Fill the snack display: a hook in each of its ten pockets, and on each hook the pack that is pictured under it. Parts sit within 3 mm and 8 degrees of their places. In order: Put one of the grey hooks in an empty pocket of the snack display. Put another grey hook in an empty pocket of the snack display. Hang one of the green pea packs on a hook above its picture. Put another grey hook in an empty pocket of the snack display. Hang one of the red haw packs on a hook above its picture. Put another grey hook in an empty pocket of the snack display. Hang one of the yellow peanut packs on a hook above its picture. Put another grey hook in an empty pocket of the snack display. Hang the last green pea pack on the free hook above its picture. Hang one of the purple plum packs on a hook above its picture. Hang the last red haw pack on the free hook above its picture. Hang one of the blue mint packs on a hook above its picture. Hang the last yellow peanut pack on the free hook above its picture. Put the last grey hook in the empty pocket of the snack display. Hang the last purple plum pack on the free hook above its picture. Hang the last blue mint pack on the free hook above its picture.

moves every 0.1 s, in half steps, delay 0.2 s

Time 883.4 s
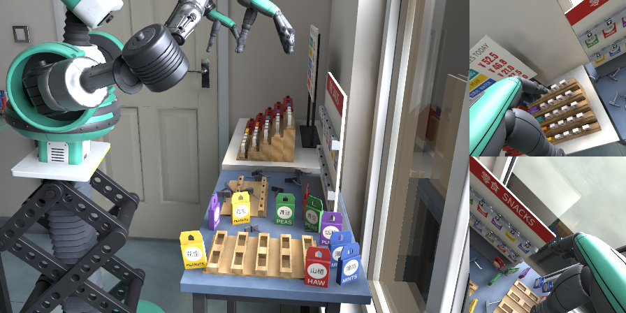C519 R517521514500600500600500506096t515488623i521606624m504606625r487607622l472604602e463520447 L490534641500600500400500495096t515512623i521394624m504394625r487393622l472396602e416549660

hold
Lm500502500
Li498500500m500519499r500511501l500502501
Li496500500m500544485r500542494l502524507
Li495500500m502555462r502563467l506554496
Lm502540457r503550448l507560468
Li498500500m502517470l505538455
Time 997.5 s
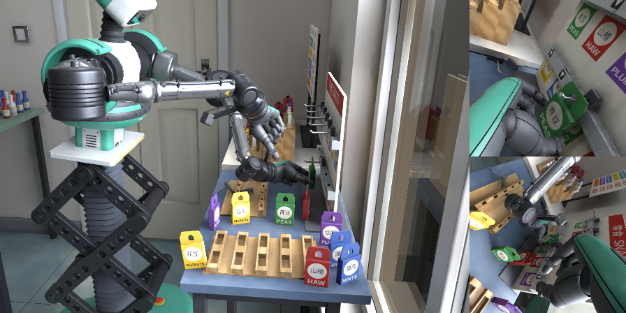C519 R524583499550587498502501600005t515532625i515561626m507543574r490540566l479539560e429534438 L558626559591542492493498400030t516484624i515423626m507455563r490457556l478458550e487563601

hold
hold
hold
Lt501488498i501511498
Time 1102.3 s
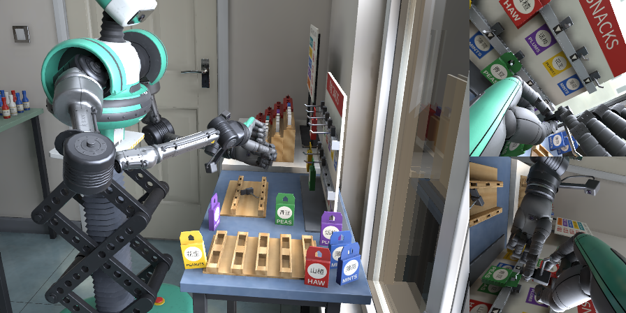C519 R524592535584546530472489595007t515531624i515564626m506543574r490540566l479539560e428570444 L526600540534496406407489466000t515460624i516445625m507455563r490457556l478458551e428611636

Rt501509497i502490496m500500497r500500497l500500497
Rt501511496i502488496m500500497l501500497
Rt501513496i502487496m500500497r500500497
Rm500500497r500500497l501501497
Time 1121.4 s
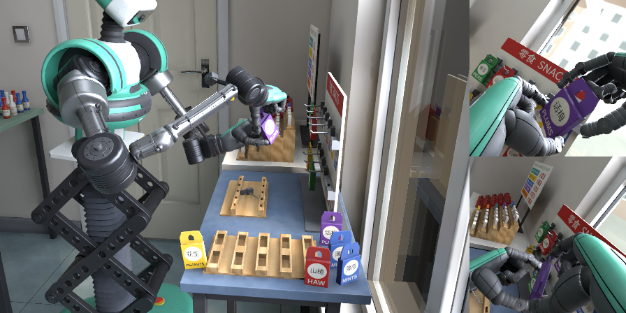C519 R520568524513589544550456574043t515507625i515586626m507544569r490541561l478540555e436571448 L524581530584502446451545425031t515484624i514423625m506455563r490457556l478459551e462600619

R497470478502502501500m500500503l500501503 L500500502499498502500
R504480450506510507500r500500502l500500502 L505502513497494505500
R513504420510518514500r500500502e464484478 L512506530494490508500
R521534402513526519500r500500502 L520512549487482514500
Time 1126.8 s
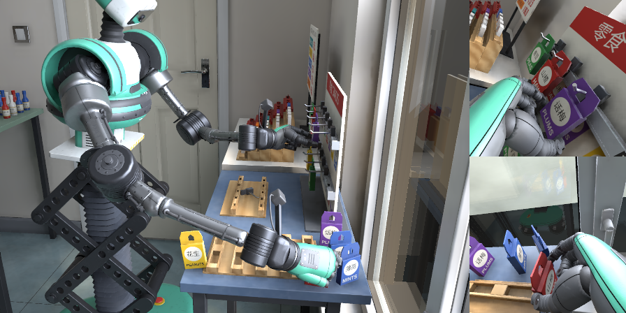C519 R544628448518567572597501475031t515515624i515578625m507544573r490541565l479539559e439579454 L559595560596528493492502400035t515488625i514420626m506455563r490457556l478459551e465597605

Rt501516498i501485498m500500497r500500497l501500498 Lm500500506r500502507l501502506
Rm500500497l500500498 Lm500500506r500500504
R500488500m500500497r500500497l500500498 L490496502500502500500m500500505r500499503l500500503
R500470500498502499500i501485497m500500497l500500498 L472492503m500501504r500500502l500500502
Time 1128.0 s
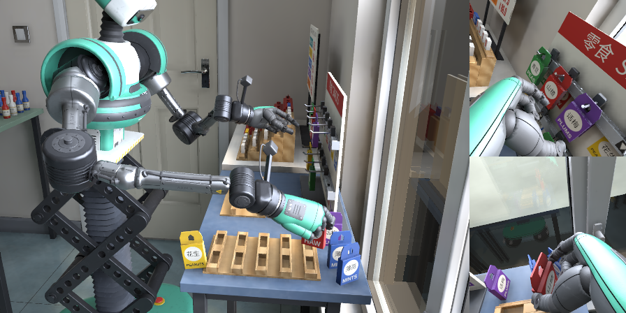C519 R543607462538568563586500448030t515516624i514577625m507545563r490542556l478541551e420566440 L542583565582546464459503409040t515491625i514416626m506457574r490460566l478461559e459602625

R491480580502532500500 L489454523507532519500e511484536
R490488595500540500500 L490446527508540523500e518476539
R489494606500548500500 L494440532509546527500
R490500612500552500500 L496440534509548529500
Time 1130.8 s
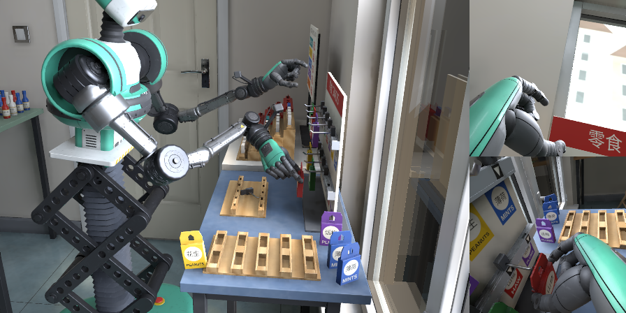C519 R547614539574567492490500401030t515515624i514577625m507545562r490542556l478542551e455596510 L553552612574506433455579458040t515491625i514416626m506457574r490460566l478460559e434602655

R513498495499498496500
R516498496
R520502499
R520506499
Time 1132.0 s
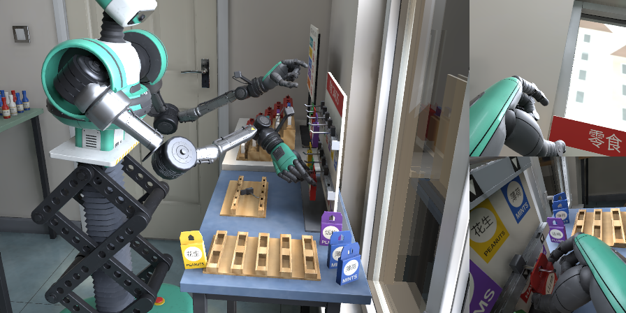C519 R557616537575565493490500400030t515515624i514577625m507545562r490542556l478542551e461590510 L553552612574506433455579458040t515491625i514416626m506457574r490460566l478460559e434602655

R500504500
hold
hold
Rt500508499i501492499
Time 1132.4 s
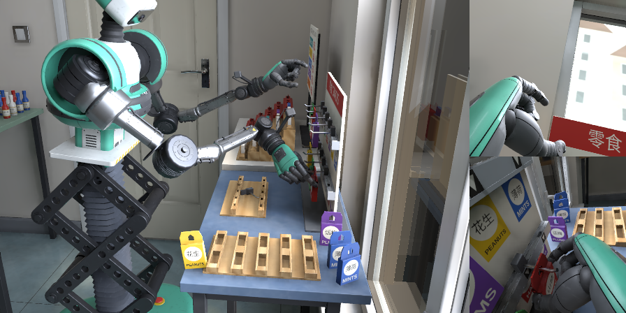C519 R557617537575565493490500400030t514516624i515577625m507545562r490543556l478542551e461590510 L553552612574506433455579458040t515491625i514416626m506457574r490460566l478460559e433602655

Rt500501500i500499500
Rt500499500i500501500
Rt500498500i500501500
Rt500498500i500502500
Rt500498500i500502500
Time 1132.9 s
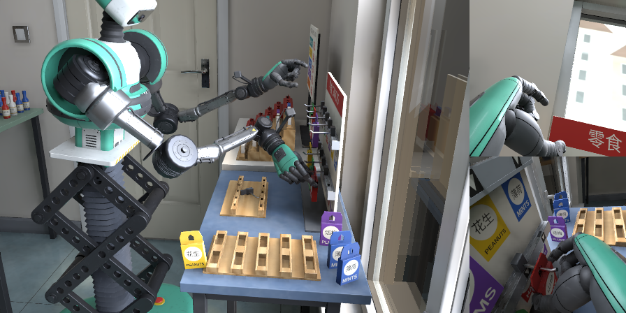C519 R557617537575565493490500400033t515514625i515579626m507545562r489543556l478542551e461590510 L553552612574506433455579458040t515491625i514416626m506457574r490460566l478460559e433602655

Rt500496500i500505500m500499504r500499502l500499501
Ri500504500m500498507r500500504l501498505
Rt500498500m500499508r500499504l500499504
Rm500500506r501497504l500499503
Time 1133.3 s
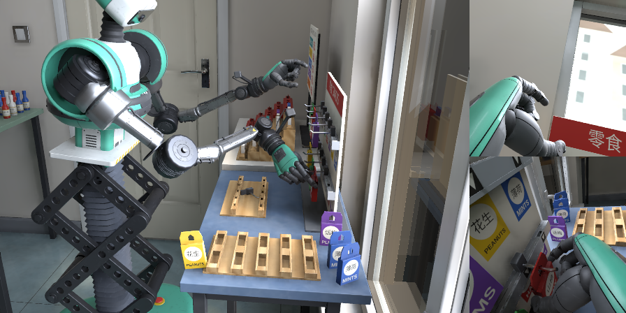C519 R557617537575565493490500400038t514510625i515583626m507544566r490542558l478540553e461590510 L553552612574506433455579458040t515491625i514416626m506457574r490460566l478460559e433602655

R492492500m500500505r501498504l500500502
R478480501500498500500r500498504
R461464491500492498500r500500502l501500502
R443446469501484494500r500500502
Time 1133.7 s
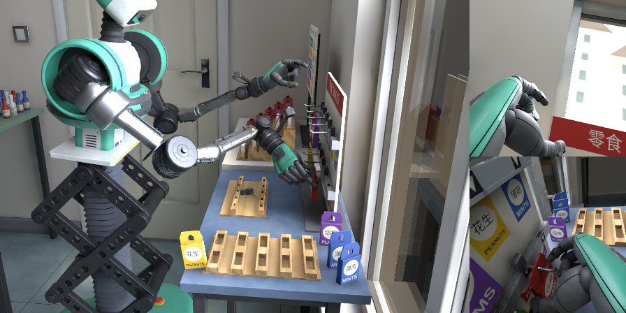C519 R555615538575565493491500400039t514509625i515584626m507543574r490540564l478540556e460591509 L553552612574506433455579458040t515491625i514416626m506457574r490460566l478460559e434602655

R441440436502476491500l500500502e456522381
R455450400503470489500l500500502e443510353
R477464374503468489500e431492344
R493478364501468489500e420476349
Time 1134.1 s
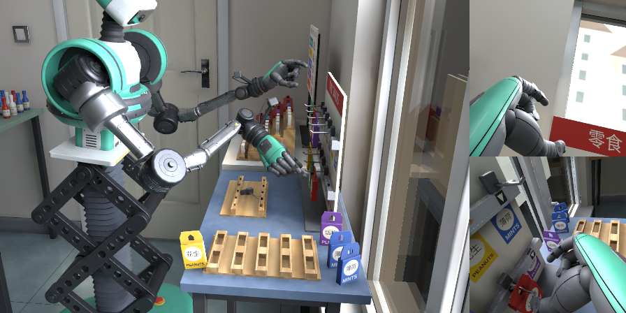C519 R545604527579561506506501400039t514509625i515584626m507543574r490540565l478540559e452595488 L553552613574506433455579458040t515491625i514416626m506457574r490460566l478460559e433602655

R503484361501470489500e416460360
R507490360502472491500e413446373
R509494360502474491500e415434389
R509500360502476491500e420428409
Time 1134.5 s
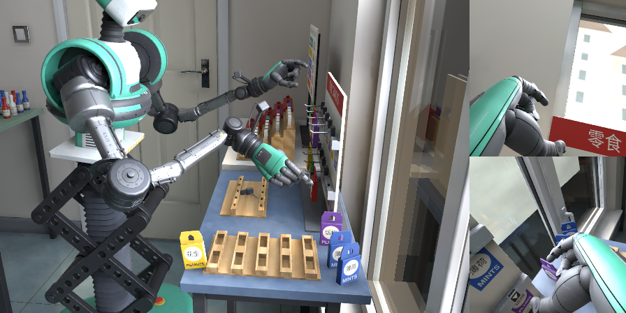C519 R545601497579555526530502405039t514509625i515584626m507543574r490540566l478540559e435588460 L553552612574506433455579458040t515491625i514416626m506457574r490460566l478460559e433602655

R509512360502480493500e428430427
R509524362503484495500e441438446
R508540366501488496500e456454465
R508558372501490496500
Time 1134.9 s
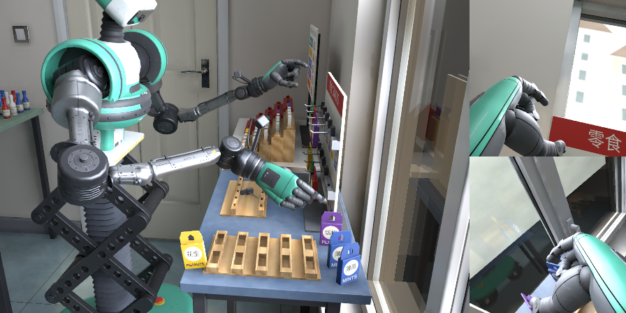C519 R546602473578552536542501409039t514509625i515584626m507543574r490540566l478540559e421574444 L553552612574506433455579458040t515491625i514416626m506457574r490460566l478460559e433602655

R513574386501492498500
R521584408
R527582442500498500500
R529566476
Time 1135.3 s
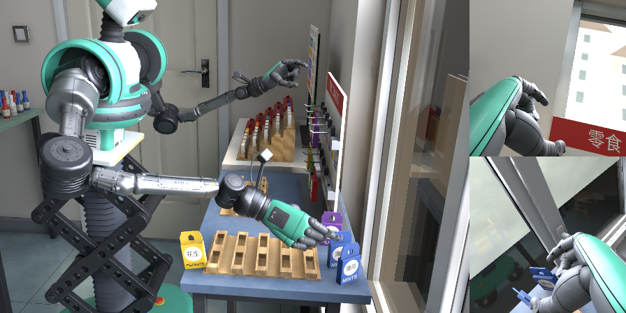C519 R549615451576550542548501412039t514509625i515584626m507543574r490540566l478540559e419573443 L553552612574506433455579458040t515491625i514416626m506457574r490460566l478460559e434602655

R524542498
R514520505
R503508503
hold
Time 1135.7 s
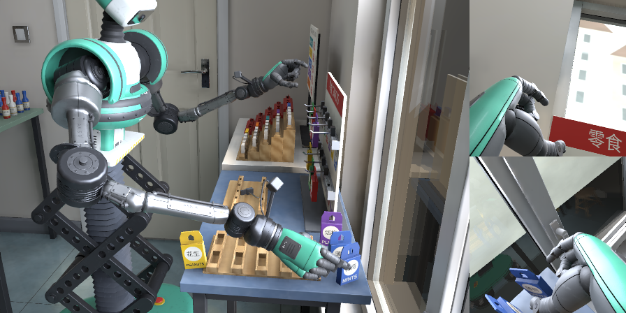C519 R553624448576550542548501412039t514509625i515584626m507543574r490540566l478540559e424579448 L553552612574507433455579458040t515491625i514416626m506457574r490460566l478460559e434602655

hold
R510506506500502500500t500501500i500498500
R517512510498502500500t500507500i500493500
R522514513t500511500i500488500
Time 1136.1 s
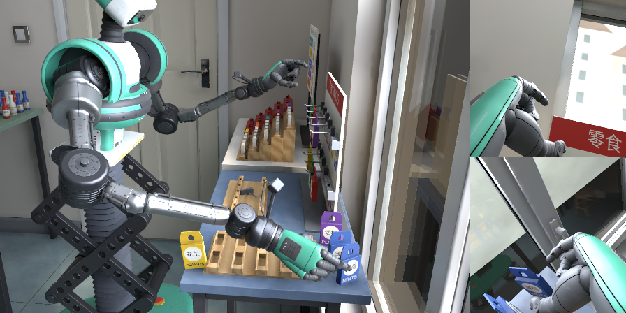C519 R554626448576550541547501412038t514510625i515583626m507543574r490540566l478540559e424580449 L553552612574506433455579458040t515491625i514416626m506457574r490460566l478460559e434602655

R521512511t500511500i500490500
R519512510t500503500
R517512510t500503500
Rt501501499i501497499
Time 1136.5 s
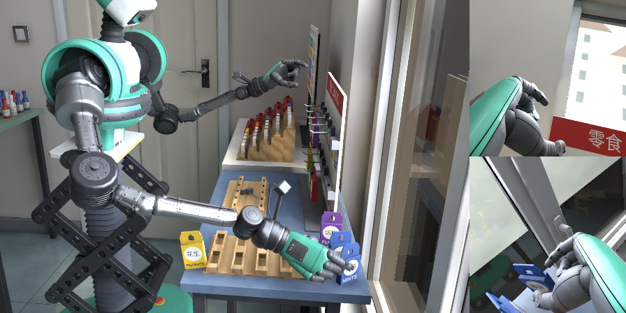C519 R558628450576551541547500412023t514520625i515572626m507543574r490540566l478540559e428583452 L553552612574507433455579458040t515491625i514416626m506457574r490460566l478460559e433602655

Rt501506499i501493499m500500498r500501499l501500499
Rt500501500i500501500m499500500r500500501l500499500
Ri499502500
R500500500
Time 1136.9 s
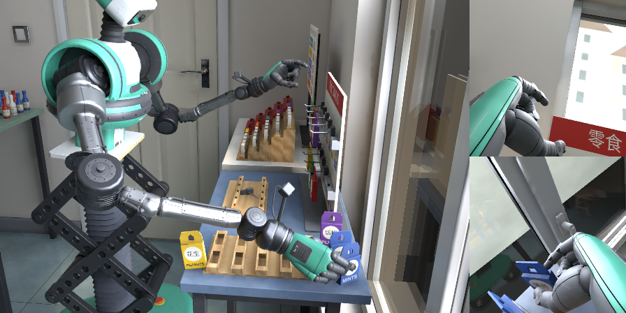C519 R559629451576551540547500412018t515523624i516569625m506543573r490540566l479539559e430583453 L553552612574506433455579458040t515491625i514416626m506457574r490460566l478460559e434602655

Rt500504500i500496500e501496498 L496502493500500502500
Rt500505500i500497500 L488508478503502505500
Rt500505500i500496500 L475518459505502513500
Rt500504500i500496500 L464528437510504522500
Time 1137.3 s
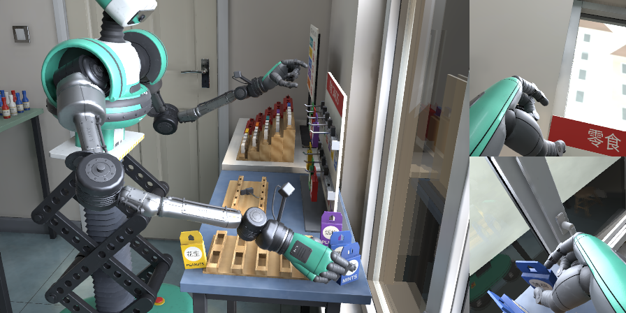C519 R559629451576551540547500412015t515525624i515568625m506543574r490540566l478539559e430583453 L553553611574508433454579459040t515491625i514416626m506457574r490460566l478460559e433603654

Rt500504500 L456534420513504530500
Rt500504500i500496500 L452538413516506533500
R495490497t500504500i500496500 L450542413517506537500
R488474493t500504500i500496500 L453546417518508539500
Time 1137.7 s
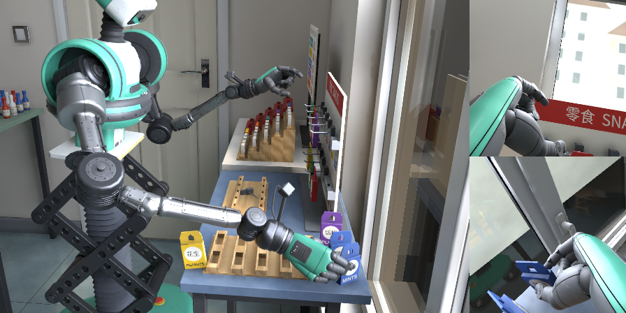C519 R559629451576551540547500412008t515530624i516565625m506543574r490540566l478539559e430583453 L544561596569527432439572467040t515491625i514416626m506457574r490460566l478460559e428610640

R474450496503498497500t500504500i500495500 L455550418520504538500e498508466
R460430506511496495500t500504500i500495500 L455554418522500538500e507502488
R446418524517492496500t500504499i500495499r500501499 L456556420523490535500e513500495
R438414542519490495500t501510496i502491496m500500498r500500497l501501498 L456558422524482531500e519500487
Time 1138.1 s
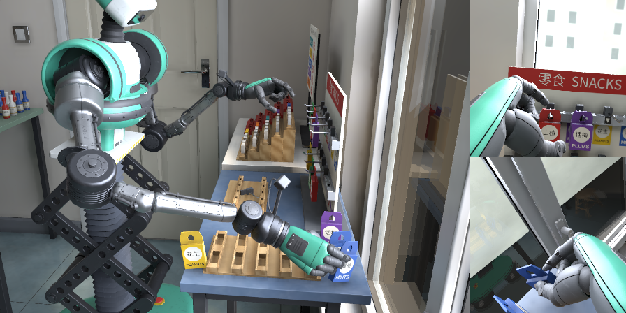C519 R553618451577547544548503412004t515533625i515561626m506543574r490540566l478539559e424578447 L533574577555556438419554477040t515491625i515416626m506457574r490460566l478460559e426612631

R434416559523488492500t501514495i502487495m501500497l501501497 L459564424522474521500e515500484
R432422568525488492500r500500497 L459570426517472512500e505502486
R434426574527488491500t502514496i502487496m500500497r500500497l501500498e438466482 L458576428508470498500e496502493
R435430578527486491500m500500497r500500497l500500498e437488495 L456580429501468485500e491502496
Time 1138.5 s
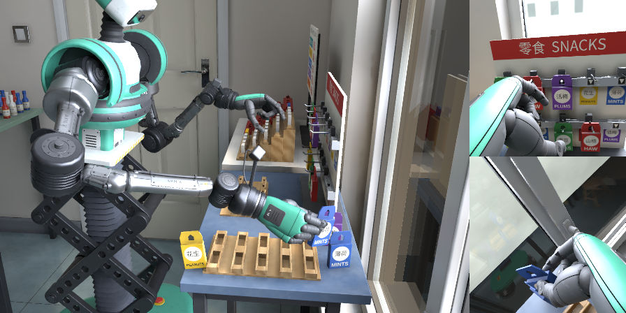C519 R542603462575538554554512416002t515534624i516560625m507543571r490540563l479540557e412566439 L526586564555570454416546471040t515491625i515416626m506457574r490460566l478460559e428612628

R436440584527486491500m500500497r500500497l500500498e436518508 L456580429496470476500e491504488
R438448590526486489500e437544522 L458572430494474477500e503502479
R441474597529488491500i502486495m500500497r500500497l500501498e443566535 L465562441495480481500e505502470
R448496606529488491500e454578546 L475544457497486486500
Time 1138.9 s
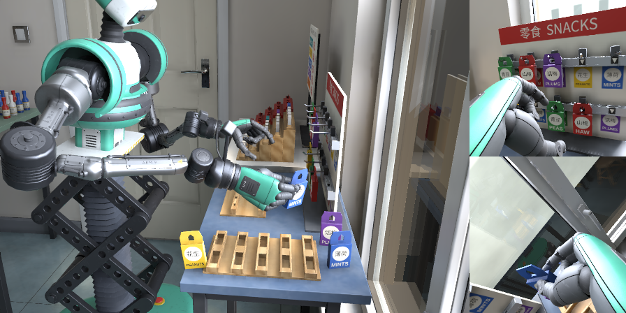C519 R529591480572523566562523425002t515535624i516560625m507543568r491540560l479540554e399568440 L518603550571562467430555454040t515491625i514416626m506457574r490460566l478460559e427613626

R457524609526488489500e467586558 L486528475498492492500
R467546609526488489500m500500497r499501499l500501498e474592570 L493514489
R477562607525488492500e481592581
R485570605525488492500
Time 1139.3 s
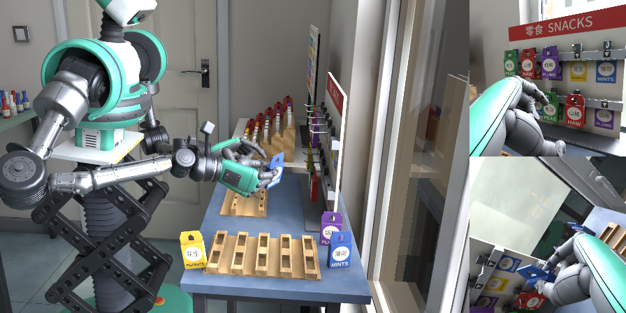C519 R520594501567505574569532435002t515535624i516560625m507543565r490540558l479541552e392585452 L515609544578556471438559448040t515491625i514416626m506457574r490460566l478460559e427613621

R492568601523488492500m500501499r500501499
R499558595519490493500
R507540581514492497500
R513522561510496498500r500502499
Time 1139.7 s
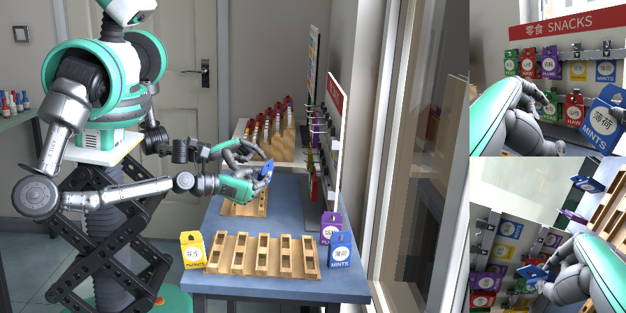C519 R518606522561490579576537446003t515535624i516560625m507544563r490541557l478541551e390601470 L515609544577556471438559448040t515491625i514416626m506457574r490460566l478460559e427613621

R513510538506498499500
hold
R501500504
hold
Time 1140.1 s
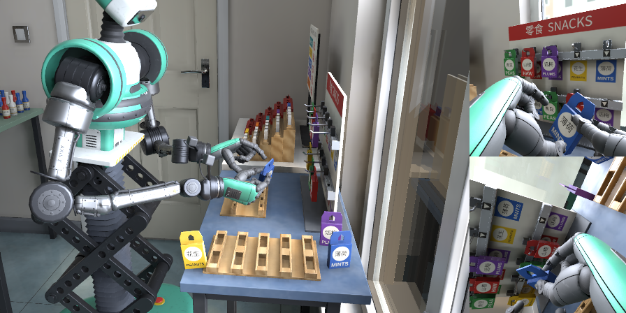C519 R520609531559485579577539450003t515535624i516560625m507544563r490543556l478541551e393606477 L515609544577556471438559448040t515491625i514416626m506457574r490460566l478460559e427613621

hold
L502502500493496504500
L506506499485494508500
L507510496480492511500
L507510496480490511500
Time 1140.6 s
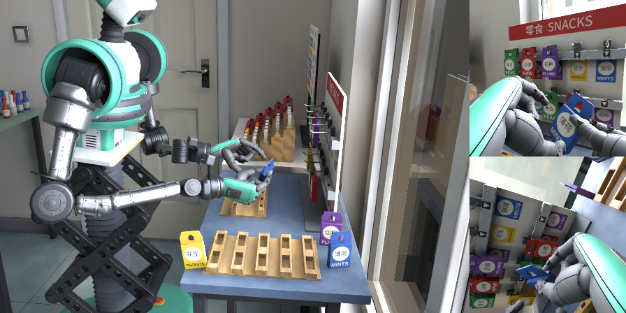C519 R520609531559485579577539450003t515535624i516560625m507544563r490543556l478541551e393606477 L515610544577557470438556446040t515491625i514416626m506457574r490460566l478460559e426614620

L507510496480490511500
L507508496482492511500
L508510498482492511500
L510510498484492510500
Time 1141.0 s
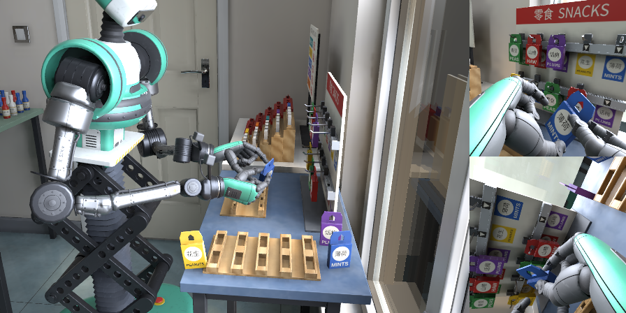C519 R520609531559485579577539450003t515535624i516560625m507544563r490543556l478541551e393606477 L516612543575558467438543435040t515491625i515416626m506457574r490460566l478460559e425614615

L518516491489494507500
L525520486
L520516489
L509506496
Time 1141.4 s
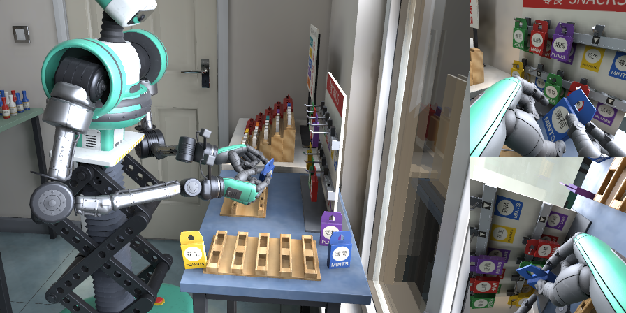C519 R520609531559485579577539450003t515535624i516560625m507544563r490543556l478541551e393606477 L519615542573559465439533428040t515491625i514416626m506457574r490460566l478460559e425613610

hold
hold
hold
Lt500495500i500505500
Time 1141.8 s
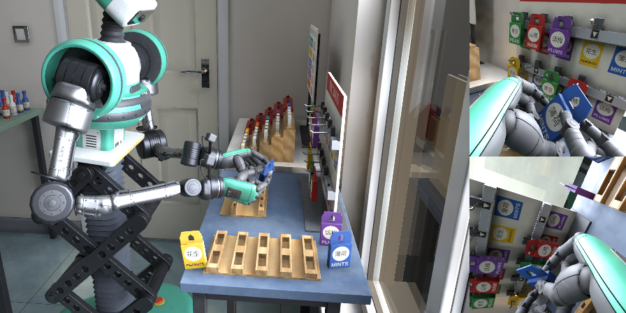C519 R520609531559485579577539450003t515535624i516560625m507544563r490543556l478541551e393606477 L521616541573559465439533428040t515491625i514416626m506457574r490460566l478460559e426613610

Lt500490500i500511500
Lt501498500i501502500
Lt501493499i501506499m500500499r500500499l501500499
Lt501488498i502511498m500500497r500500497l501500497
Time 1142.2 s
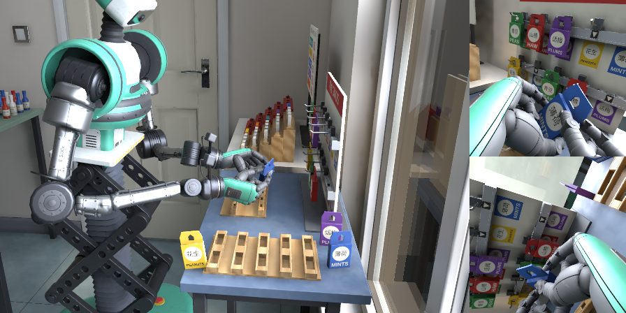C519 R520609531559485579577539450003t515535624i516560625m507544563r490543556l478541551e393606477 L521616541573559465439533428033t515486625i515421626m506457574r490460566l478460559e426613610

Lt501486498i501513498
Lt501485498i501515498m500500497r500500497
Lm500500497r500500497l500500498
Lm500500497l500500498
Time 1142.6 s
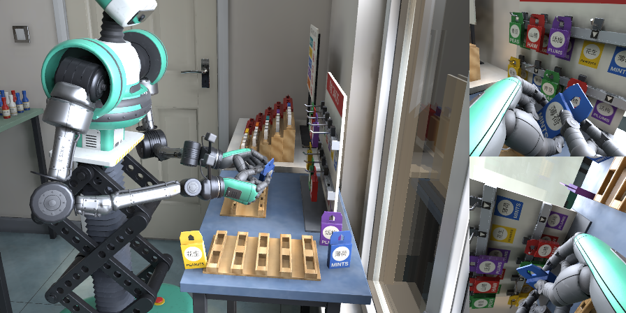C519 R520609531559485579577539450003t515535624i516560625m507544563r490543556l478541551e393606477 L521616541573559465439533428030t515484624i515422625m506457571r490460563l479460556e426613610

Lt501485498m500500497r500500497l500499498
hold
Rt501510497i502490497 Lm500500497r500499497l500499498
Rt500503499i500497499
Rt500499500i500501500
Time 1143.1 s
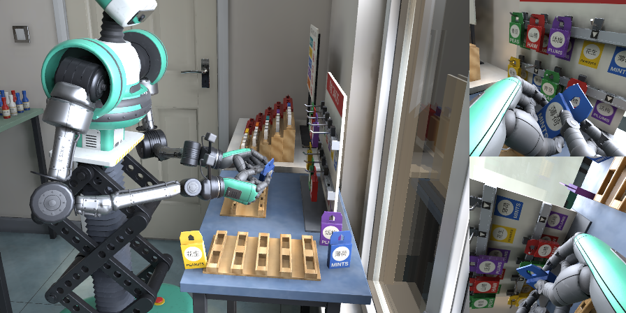C519 R520609531559485579577539450003t515535624i516560625m507544563r490543556l478541551e393606477 L521616541573559465439533428030t515485624i515423625m506457567r490460559l479459554e426613610

Rt500499500 Lm500499498r499499499l500499498
Rt500498500i500501500
Rt500498500i500502500
Rt500494500i499506500m500500502r500499501l500499501 Lm500499499r500499499
Rt500494500m500498504r500499502l501498503
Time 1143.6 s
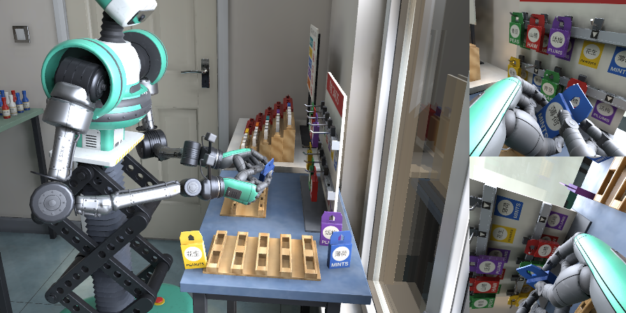C519 R520609531559485579577539450008t515531624i516563625m507544563r490543556l478541551e393606477 L521616541573559465439533428030t515484624i515423625m506456563r490459557l478458551e426613610

Rt500495500m500499507r500498506l500498505
Ri500501500m500500504r500499504
Rm500500503l500500502
Rm499500502r500498503l501500502
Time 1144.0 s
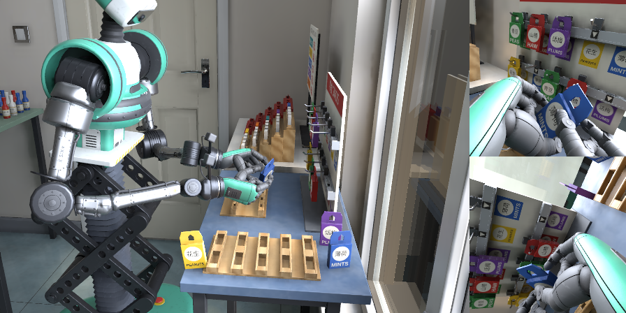C519 R520609531559485579577539450015t515526624i515568626m507543569r490541561l478539555e393606477 L521616541573559465439533428031t515484624i515423625m506455563r490458556l478458551e426613610

R497500497r500498503
R487502482498498500500m500500502r500499503
R475500465495496497500m500500502l500500502 L501498504498500500500
R457484441488488493500m500500502r500501501 L508494517496496499500e518498516
R444464423480482486500m500500502r500501501l500500502 L519488535491490496500e529498526
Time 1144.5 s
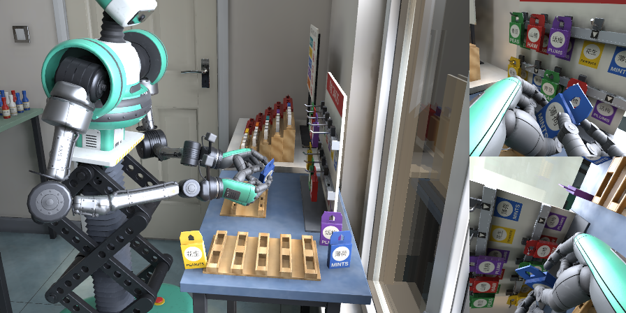C519 R517609527558486580578538450015t515526624i515568626m506543572r490539564l479539558e391603473 L521616541573559465439533428031t515484624i515423625m506455563r490458556l478458551e426613610

R436448415475474481500r500501501 L535480557484482494500e540496536
R434442415472470480500m500501502 L545478575477474491500e542496537
R433438413470470479500 L553482588472468488500e547492542
R431440412472470478500e462376446 L556496593470464487500e535492533
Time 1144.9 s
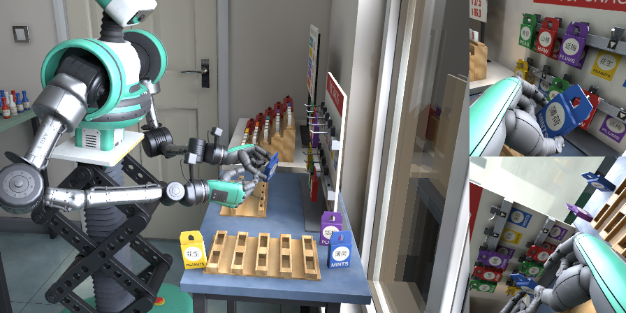C519 R503600509541497591590519460015t515526624i515568626m506543574r490540566l479539560e384582452 L529612554580551469451526416031t515484624i515423625m506455563r490458556l478458551e433612617

R430450408474470480500e456396472 L556514593469464483500e517494520
R430464400475472481500e455426493 L555532588469466481500
R433490389477476483500e462460505 L555548579472468480500
R438516383480478484500e476498512 L554552567477472483500
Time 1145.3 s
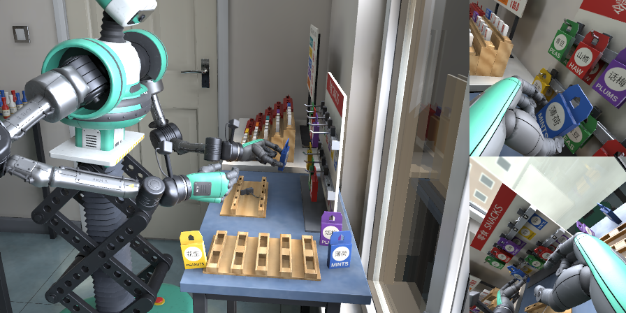C519 R490591494525508596597503474015t515526624i515568626m506544574r490540566l479539560e376560444 L539614571591537479473512405031t515484624i515423625m506455563r490458556l478458551e438611622

R449546385485480487500e501514504 L549546541485482487500
R461570390487484489500e525520494 L541534517492490494500
R469588399489486490500 L523518503
R475598407490490492500 L508506498
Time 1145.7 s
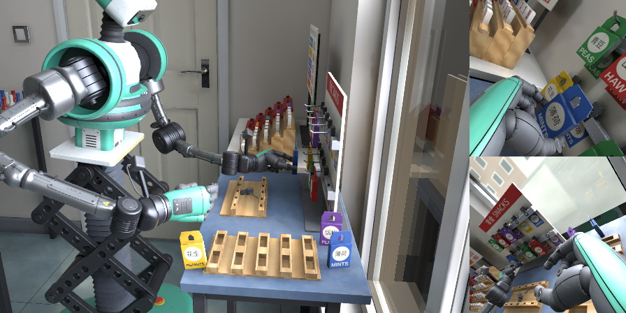C519 R479602469513519597599491489015t515526624i515568626m506544574r490540566l479539560e375561445 L550623581596525489488503401031t515484624i515423625m506455563r490458556l478458551e442610619

R479602425493494496500
R483598447495496497500
R489576482
R496552509
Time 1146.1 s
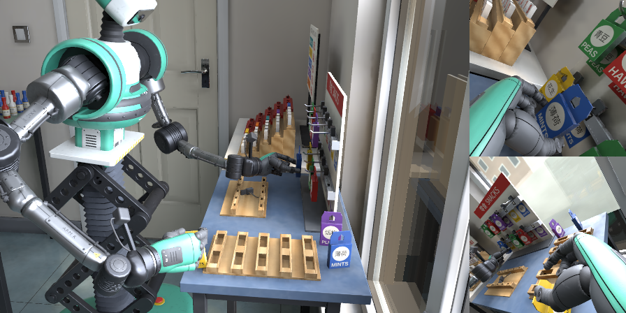C519 R475619455510523597599487493015t515526624i515568626m506544574r490540566l479539560e386567443 L550624581596526489488503401031t515484624i515423625m506455563r490458556l478458551e442610618

R500526516
hold
hold
R500500500
